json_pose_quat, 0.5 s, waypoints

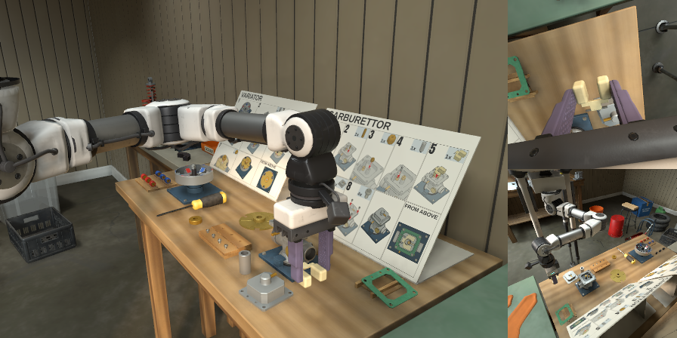R 671 -162 98, 1 0 -100, -100 -9 -1, 46. Base. Camera 341 -644 462, 41 85 -32, 90 -44 -3
{"arm": {"position": [0.671, -0.162, 0.098], "rotation": [0.001, -0.737, 0.676, -0.005], "gripper": 0.046}, "base": [0.000, 0.000, 0.000]}

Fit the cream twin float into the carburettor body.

{"arm": {"position": [0.719, -0.053, 0.155], "rotation": [0.005, -0.740, 0.672, -0.003], "gripper": 0.036}}
